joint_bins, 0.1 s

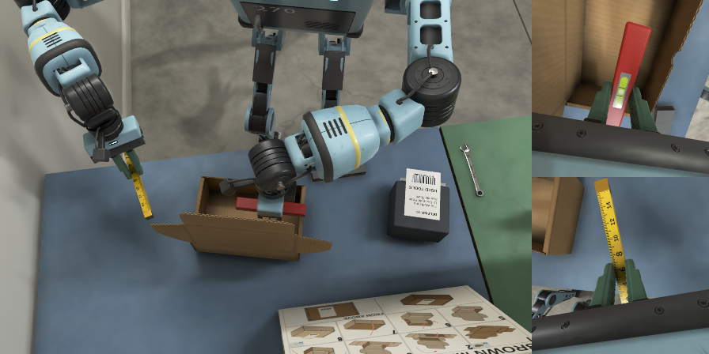R joints 108 67 -76 111 85 -73 14, 527 -311 128, 29 22 -93, 50 -87 -5, 15. L joints 125 7 -99 71 99 -84 -26, 566 3 121, 1 0 -100, -100 -2 -1, 25. Torso joints 388. Base. Camera 909 62 1098, -38 -8 -92, -14 99 -3

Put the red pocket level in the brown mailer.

128 128 128 128 128 128 127 22 125 116 129 115 127 128 127 36 128 128 128 128
